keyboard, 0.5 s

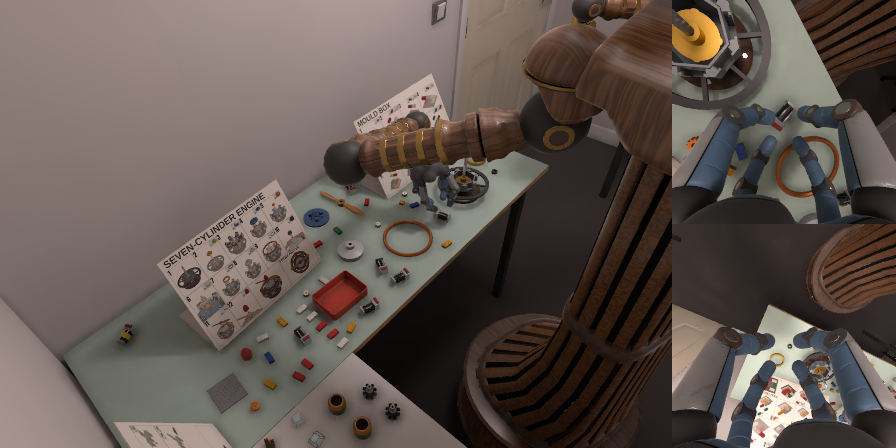R 651 849 1390, 0 100 0, -90 0 -44, 43, tips 0 -32 179, 32 0 179, 0 31 179, -32 0 179. L 244 1094 1205, 26 95 -18, 78 -32 -54, 49, tips 0 39 179, 31 0 179, 0 -29 179, -31 0 179. Base. Camera 1965, -6 70 72, 100 9 0

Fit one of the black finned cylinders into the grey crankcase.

R> x1 L> a1 f12 q1
